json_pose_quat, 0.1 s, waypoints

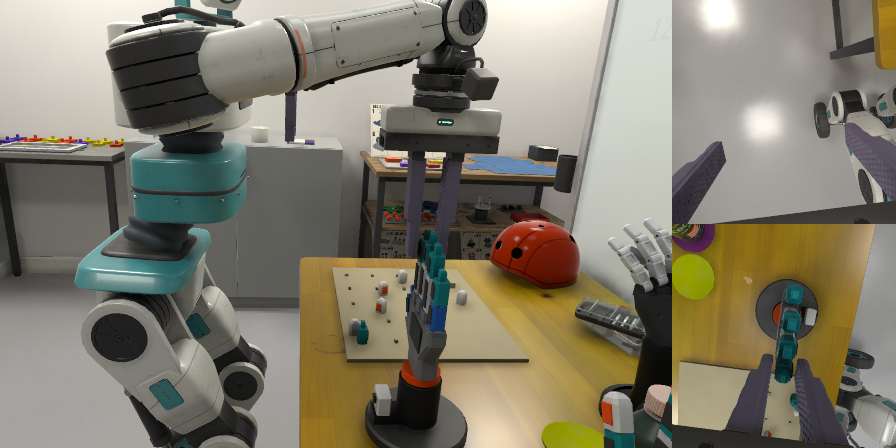R 416 -421 239, 0 0 -100, -100 -1 0, 25. L 220 380 275, 0 0 -100, 0 -100 0, 128. Base. Camera 265 -973 432, 7 95 -29, 100 -5 5
{"right": {"position": [0.416, -0.421, 0.239], "rotation": [0.002, -0.711, 0.703, 0.001], "gripper": 0.025}, "left": {"position": [0.220, 0.380, 0.275], "rotation": [0.000, 1.000, 0.000, 0.000], "gripper": 0.128}, "base": [0.000, 0.000, 0.000]}

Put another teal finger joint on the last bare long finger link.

{"right": {"gripper": 0.028}, "left": {"position": [0.221, 0.380, 0.275]}, "base": [0.000, 0.000, -0.001]}
